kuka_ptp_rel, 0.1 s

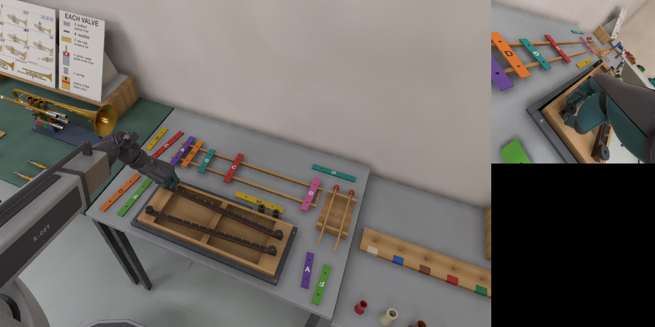R joints -30 72 92 -39 -70 95, 603 194 63, 0 0 -100, 62 -78 0, 17, tips 15 31 122, 24 63 123, 6 64 123, -8 29 64, -17 31 56. Torso joints 701. Base. Camera 263 -474 1000, 48 43 -76, 68 -74 1

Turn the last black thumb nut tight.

PTP_REL {A1 0.32, A2 0.66, A3 23.7, A4 2.70, A5 -7.35, A6 8.54}
GRIP(2.5)
